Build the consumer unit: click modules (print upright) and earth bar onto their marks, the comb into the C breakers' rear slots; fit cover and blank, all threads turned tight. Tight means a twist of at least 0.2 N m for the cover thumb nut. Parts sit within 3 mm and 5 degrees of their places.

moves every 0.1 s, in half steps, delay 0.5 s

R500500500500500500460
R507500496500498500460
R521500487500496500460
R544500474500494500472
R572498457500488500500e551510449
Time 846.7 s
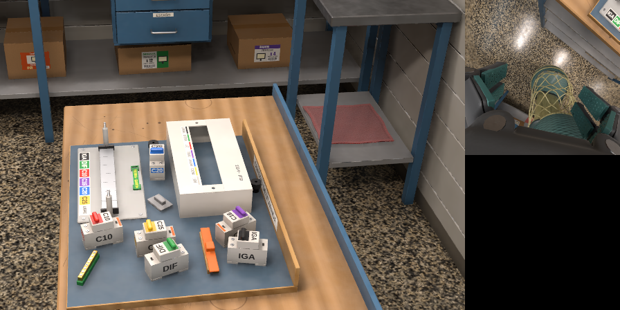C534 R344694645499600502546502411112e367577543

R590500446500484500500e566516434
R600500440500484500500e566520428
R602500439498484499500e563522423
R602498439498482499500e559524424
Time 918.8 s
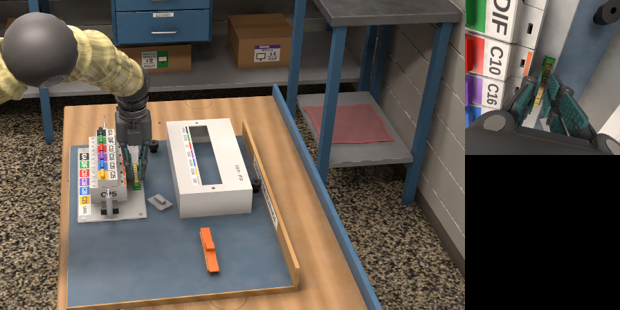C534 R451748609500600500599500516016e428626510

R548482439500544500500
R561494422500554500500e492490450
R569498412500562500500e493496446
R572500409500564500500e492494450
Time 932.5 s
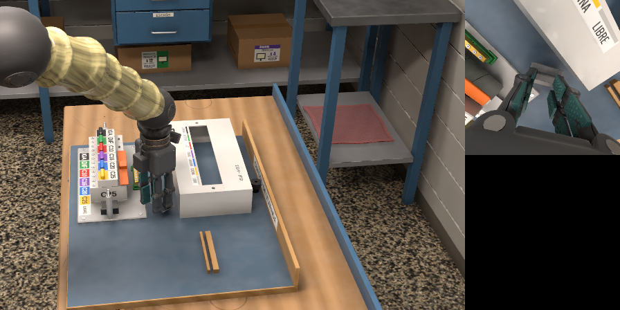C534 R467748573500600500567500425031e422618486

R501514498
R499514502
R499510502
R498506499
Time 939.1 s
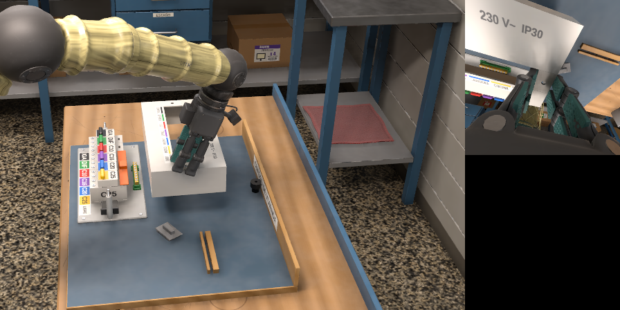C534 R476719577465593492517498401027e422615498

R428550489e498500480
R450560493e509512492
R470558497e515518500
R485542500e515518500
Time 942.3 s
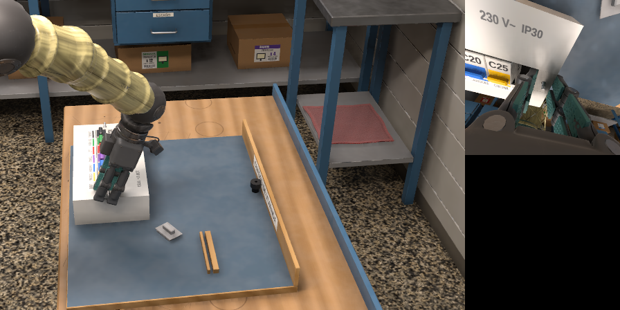C534 R440738571463593494517500401027e418611490

R498476499
R502464499501498498500e488486486
R512460495502494494500e486486483
R534470485503482489508e486488483
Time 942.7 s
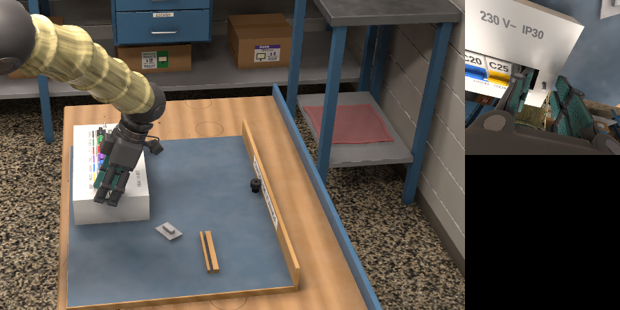C534 R440738571463593494517500401040e418611490

R561486472506468481500e491494481
R584504463509456471500e497504468
R599520457514448467500
R596540458516450469500
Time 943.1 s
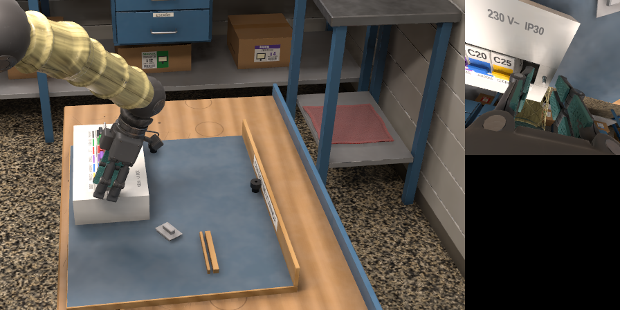C534 R440733571464593494518500402040e415608487

R578558465516460476500
R551558478512472483500e520536468
R524544491505486491500e515526486
R507524498501494496500
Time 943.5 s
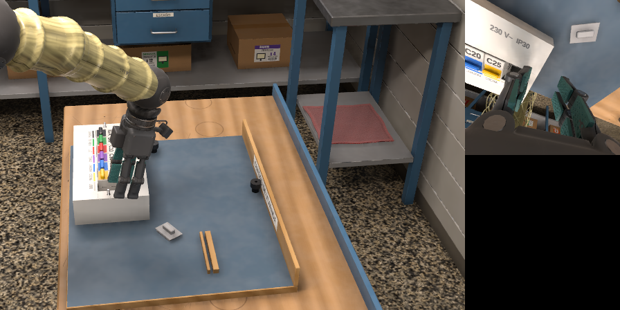C534 R458732563486599493548501412048e415610480

R500510500501498498500
hold
hold
hold
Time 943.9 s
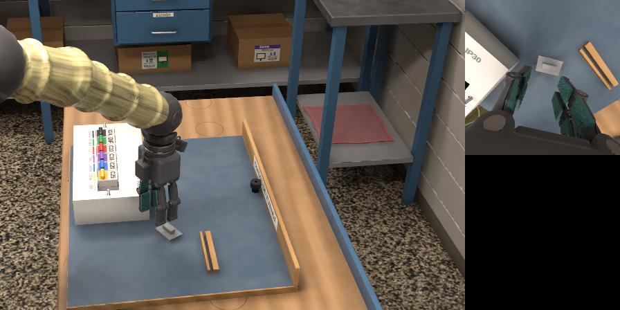C534 R471743557499600500566501425048e419617474

hold
R501506504
R501514502
R503524503
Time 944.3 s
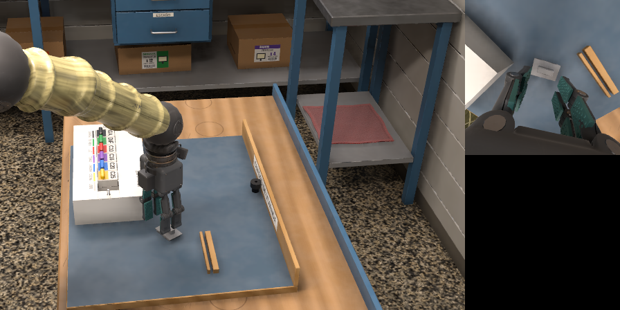C534 R471744557500600500567500425048e419617474

R503528503501502498500
R501522502
R498514499500500500500
R498506499
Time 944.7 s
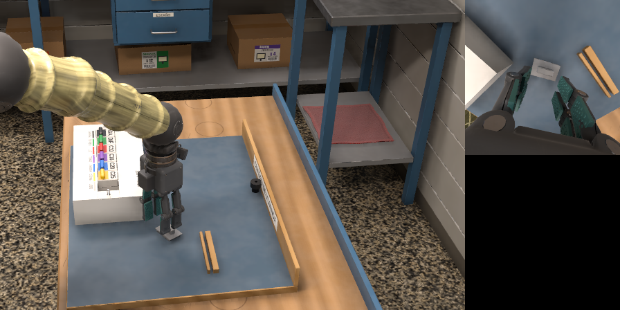C534 R471746558500600500567500425048e420618475

hold
R500500500500500500473
hold
hold
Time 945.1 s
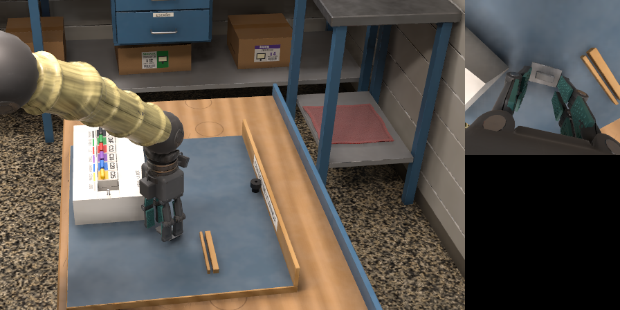C534 R471751558500600500566500425048e421620477

hold
hold
hold
R499486502
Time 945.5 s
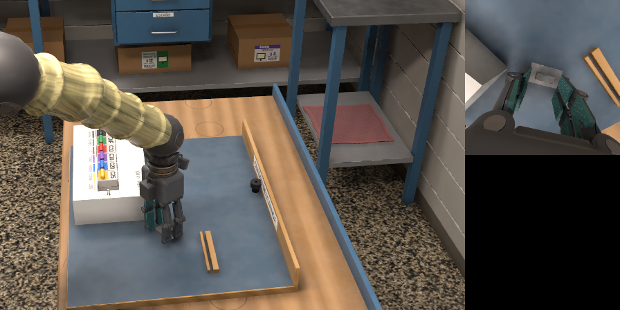C534 R471751558500600500566500425042e421620477

R498470501
R490444505500492500500e483482480
R480424511500482500500e477476472
R462418522500466500500e474474475
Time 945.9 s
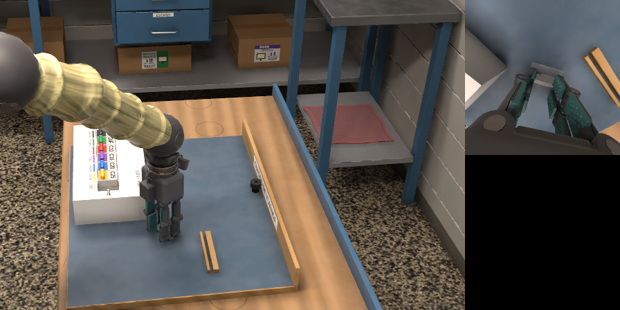C534 R471751558500600500566500425031e421620477

R442426533500448500500e477478480
R428446543499432502500e485488487
R419468546499424502500e495498494
R420488545499426502500e504504501
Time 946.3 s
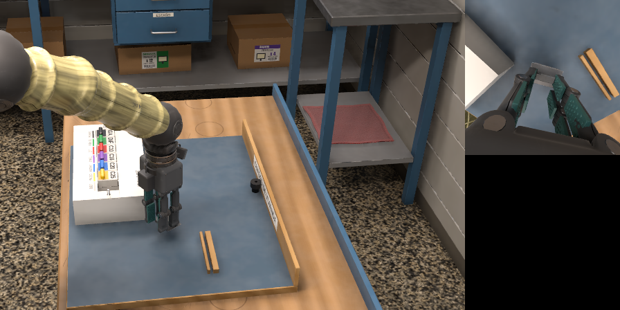C534 R468738559500600500573500432031e418616473

R425496542499430502500e508506507
R441500534501444502500e510508507
R459504525501462502500e508508507
R477508514502478501500e507508504
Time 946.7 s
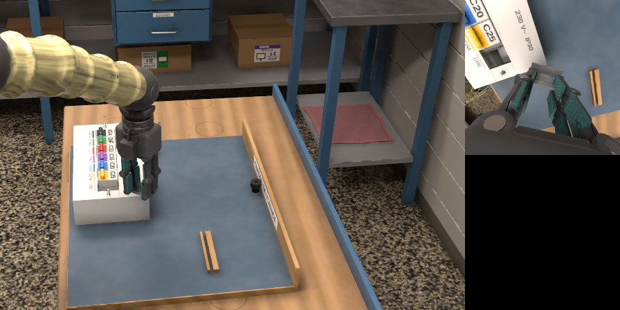C534 R452728569500600500597500477031e414612470

R490512505500490500500e505506504
R496508501
hold
hold
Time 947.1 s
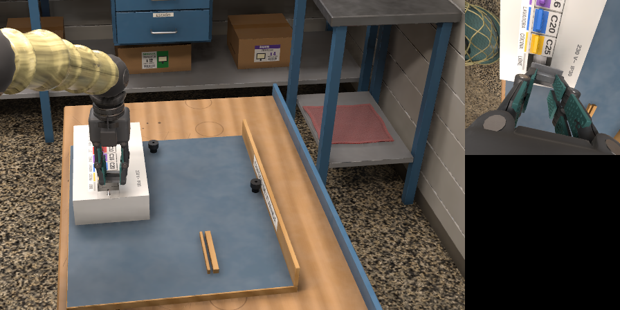C534 R441728575500600500599500513031e416613472

R499508502
R499518502
R499520502
R498516501
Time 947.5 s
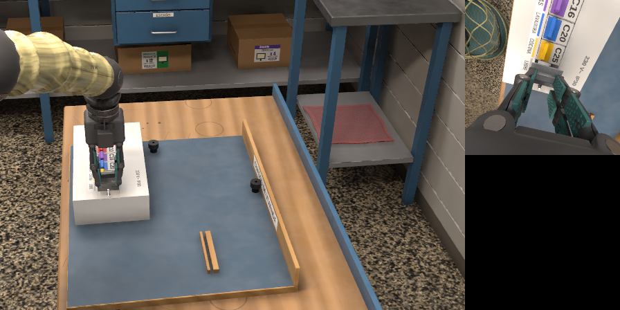C534 R440729575500600500599500517031e416614473

R498512501
R500514500
R500516500
R499520502
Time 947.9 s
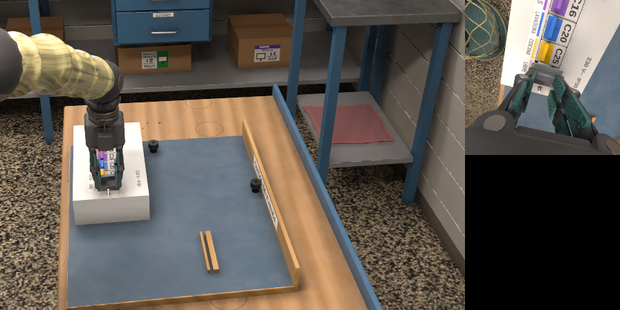C534 R440733576500600500599500517031e417615474

R500530500
R500538500e514516510
hold
hold
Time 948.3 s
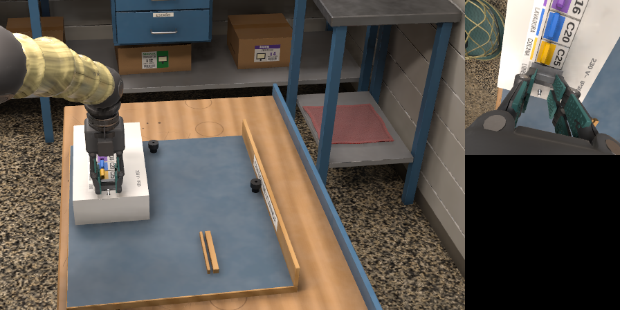C534 R440735576500600500599500517031e418615475

R500522500
R500514500
R500508500
R500502500
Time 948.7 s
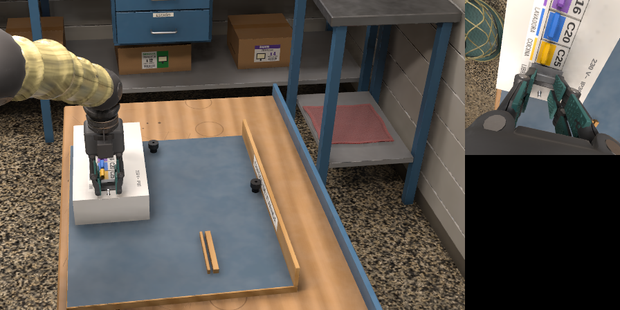C534 R440736576500600502599500517031e419617474

hold
hold
R500502500498502499513
hold
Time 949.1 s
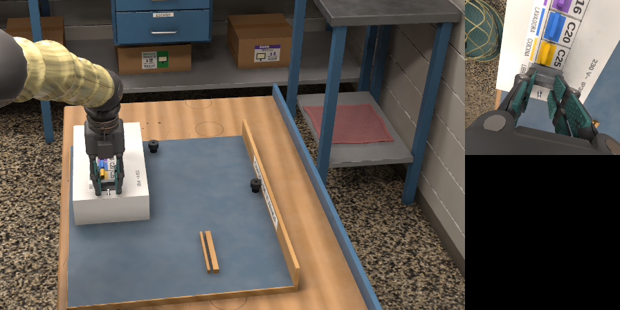C534 R440736576500600501599500517031e418616474

hold
hold
R499494502
R499480502
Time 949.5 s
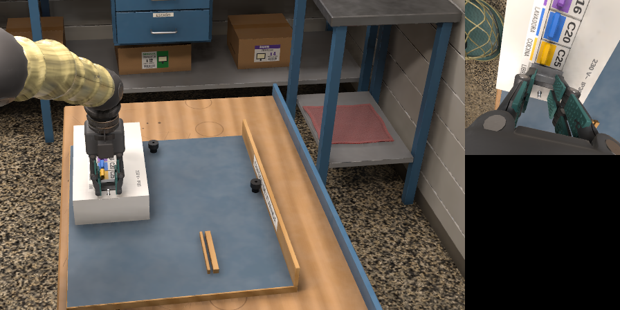C534 R440736575500600501599500517043e418616475

R503470503500498500500
R510470503500494500500e497500489
R529480509500482500500e507512496
R555492519500468500500e522528509
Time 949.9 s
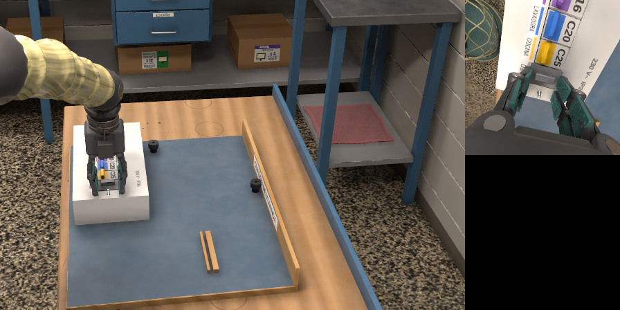C534 R440735576500600500599500516044e418616475

R581498529500454500500e534542519
R601502533500442500500e539548529
R612502536500436500500e541552537
R612502538500436500500e540554541
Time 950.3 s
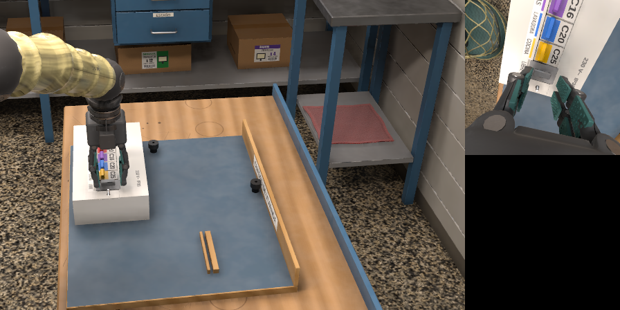C534 R443730576500600500597500523044e418616474

R614500539501436498500e536554546
R614500539501434498500e534552552
R614500539501434498500e533554556
R614500539501436498500e531556564
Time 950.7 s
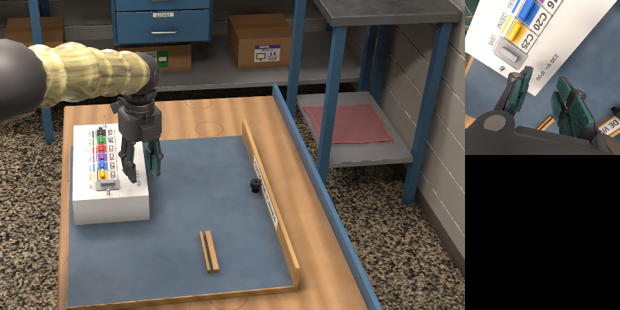C534 R467730584499600500576501565044e426626479

R612506538501436498500
R608512537501438498500
R595528533501446498500
R573548526501456498500
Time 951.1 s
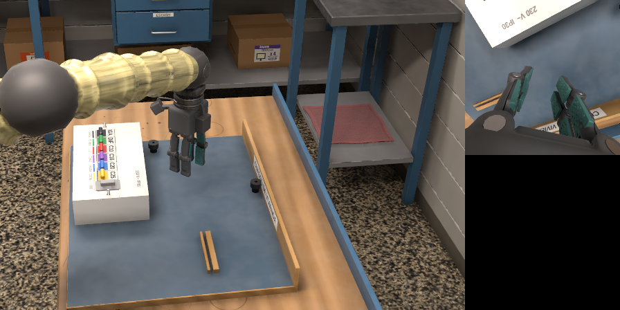C534 R489730591499600500541501591044e434638491

R549550519501470496500e513552540
R524538509501486496500e509536517
R507520504
hold
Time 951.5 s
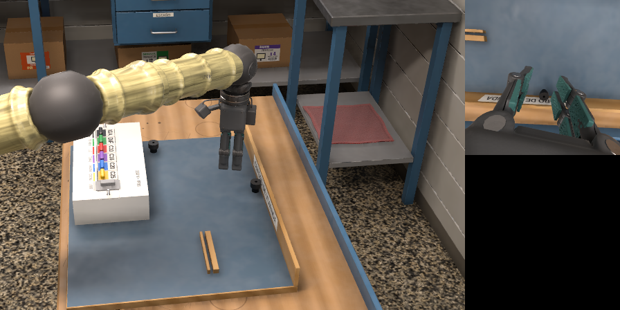C534 R514734599498600500493500600044e439651507

hold
hold
hold
R498508499
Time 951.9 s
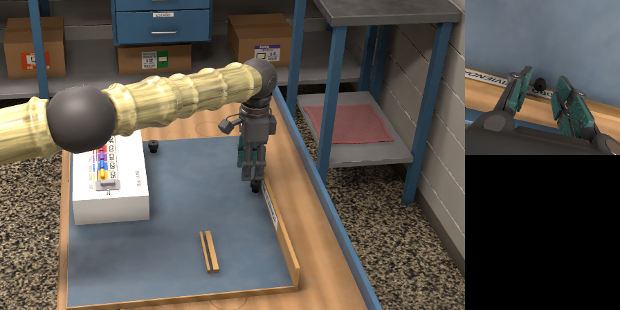C534 R519742601499600500483500599044e441660513

R494516498
R494526498
R496530499
R498526499500498500500
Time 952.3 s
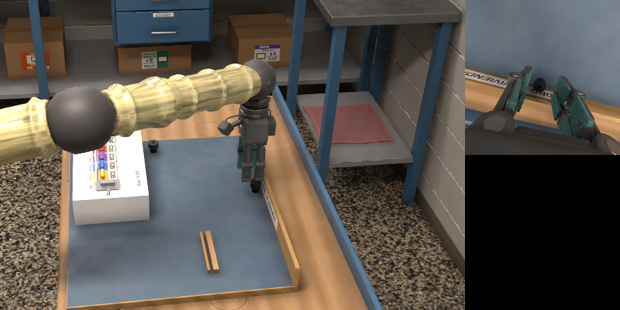C534 R519742601500600500484500599044e441659513

R498516501
R498508501
hold
hold
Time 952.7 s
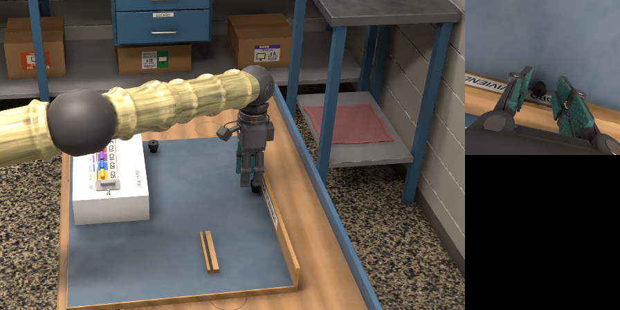C534 R518747601500600500483500599044e442661513

R500498500500500500472
hold
hold
hold
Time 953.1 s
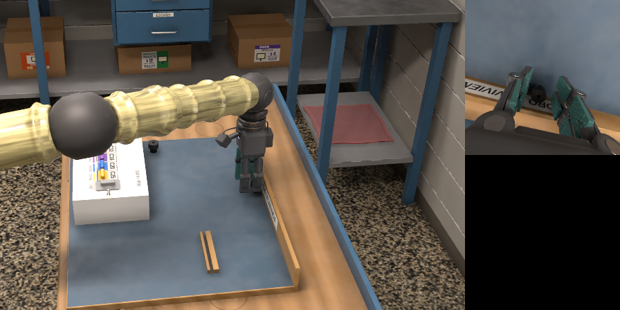C534 R518749601500600500483500599044e442662513

hold
hold
hold
hold
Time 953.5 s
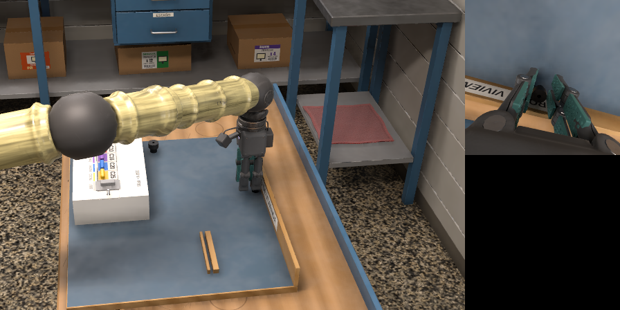C534 R518749601500600500483500599024e442662513

R500486500
R498470499
R496442499
R492422498500498500500e491464487
R476414491500490500500e491458468
R454420480500480500500e487450446
R431438466499468502500e485452426
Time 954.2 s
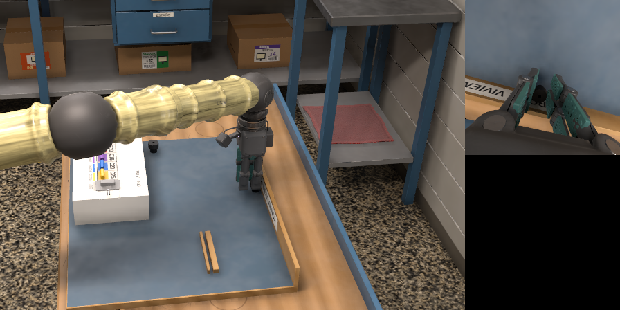C534 R518746601500600500483500599024e441660513

R410460458499458502500e484460409
R399482453499454502500e483470405
R394494451499452502500e482480407
R396500452499452504500e482490413
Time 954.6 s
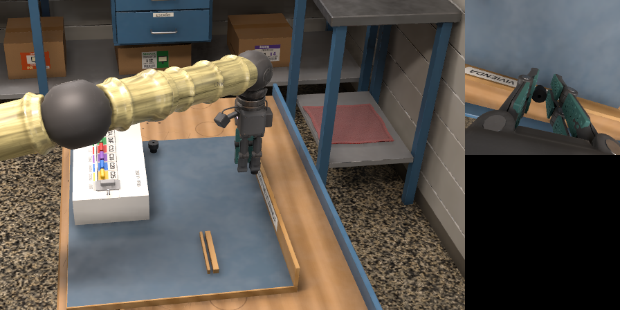C534 R515731599501600500477500597024e439651505

R393500453499452504500e481494417
R393500453499452504500e479498418
R396500452499452502500e479502425
R394502451499452502500e477504424
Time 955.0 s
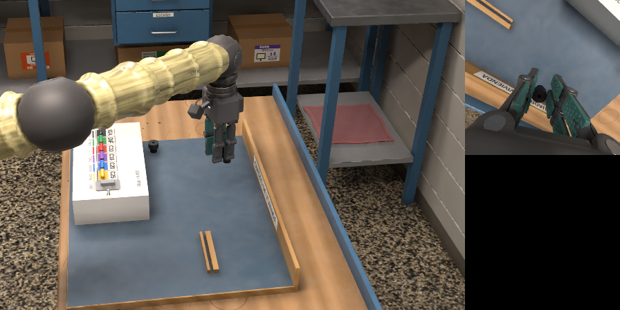C534 R495723590501600500448500586024e435643485

R394500451499452504500e478506428
R399502455499454504500e479510437
R408502459499458502500e480514442
R433502471499470502500e494534458
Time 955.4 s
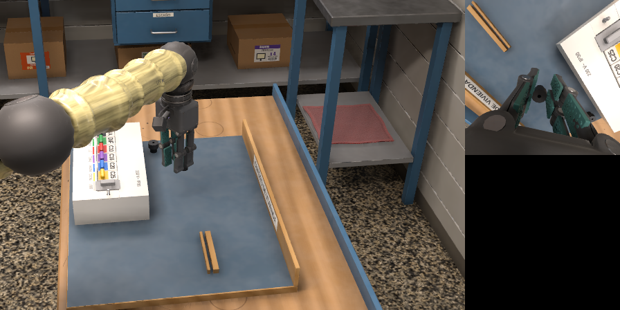C534 R472723579501600500421500562024e430642466

R461502484499482504500e507554471
R475504492499488504500e517576480
R480504492499490502500e518594481
R484506491500494500500e513580483
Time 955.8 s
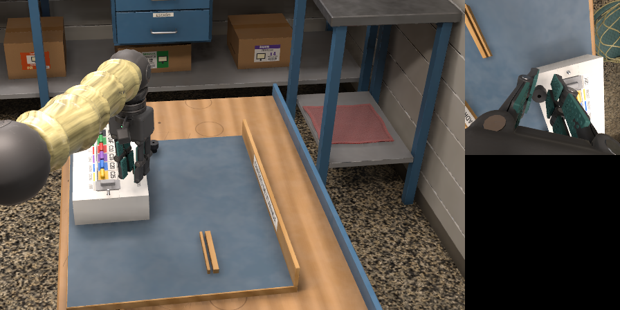C534 R450723569501600501405501531024e425644452

R489512495500496500500e507546492
R494510498e503522497
R498504501e502510501
hold
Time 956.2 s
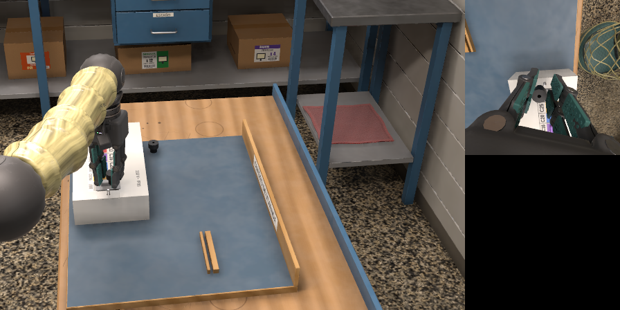C534 R441724566500600500401500517024e428660446

hold
R500502506
R502506513
R502508513
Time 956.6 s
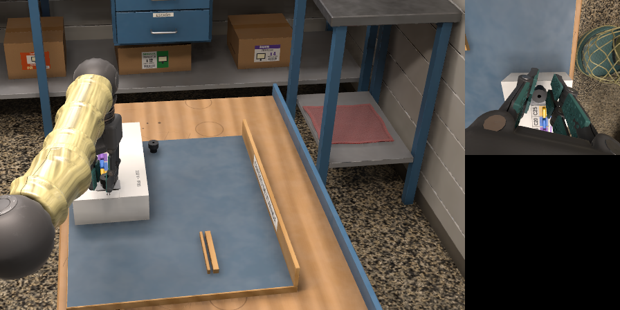C534 R439726564500600500401500515024e429666444

R500508506
R499508502501500498500
R499508502
R499510502
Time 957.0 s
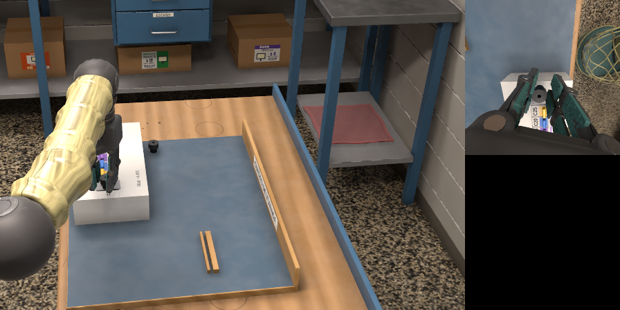C534 R440726565500600500401500514024e429666446

R500512500
R498512499
R498516499
R500518500
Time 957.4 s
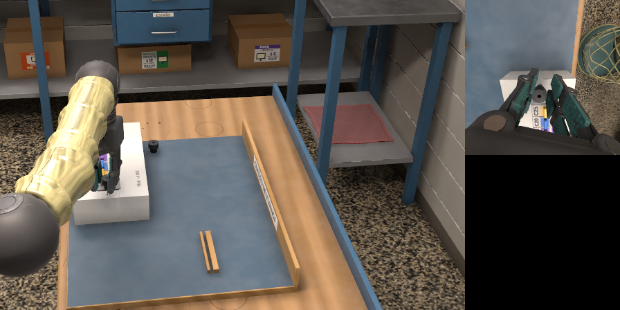C534 R440728566500600500401500514024e430667447

R500520500
hold
hold
R499510498
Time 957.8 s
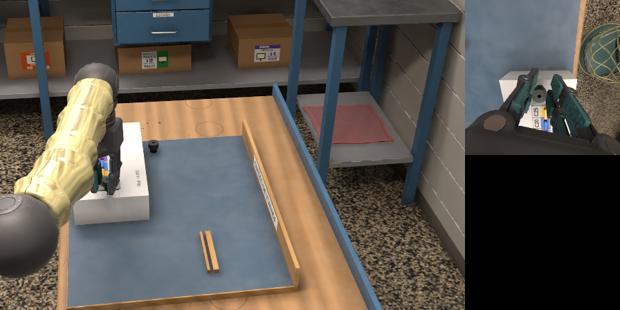C534 R440729566501600501401501515024e430667446

R499504498
R499502498
hold
R499496502
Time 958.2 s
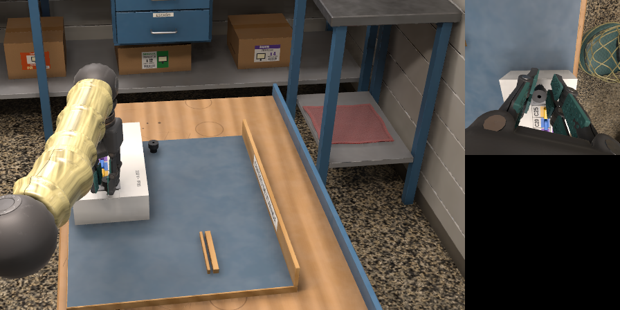C534 R440729566501600502401501515024e430667446

hold
hold
R500502500
R499504502
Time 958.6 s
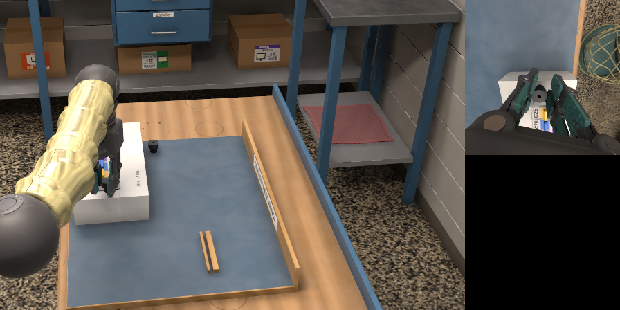C534 R440729566500600500401500514024e430667446

R498504501
R499504502
R500504500
R500504500
